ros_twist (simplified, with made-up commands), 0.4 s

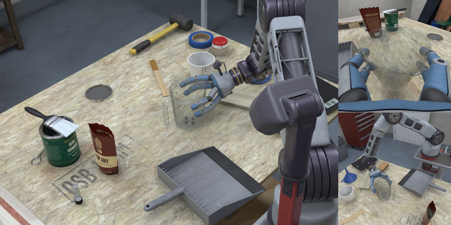R 844 -178 97, 47 83 -31, 87 -49 0, 109, tips 18 -63 148, 18 62 147, -18 59 147, -18 -59 147. Camera -113 767 1129, 58 -52 -63, -70 -71 -7

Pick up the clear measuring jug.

twist: {linear: {x: -0.065, y: 0.027, z: 0.106}, angular: {x: -0.01, y: 0.04, z: 0.21}}
gripper: {position: 0.094}
thumb: {thumb_x: 0.000, thumb_y: 0.000, thumb_z: 0.000}
index: {index_x: 0.000, index_y: 0.000, index_z: 0.000}
middle: {middle_x: 0.000, middle_y: 0.000, middle_z: 0.000}
ring: {ring_x: 0.000, ring_y: 0.000, ring_z: 0.000}
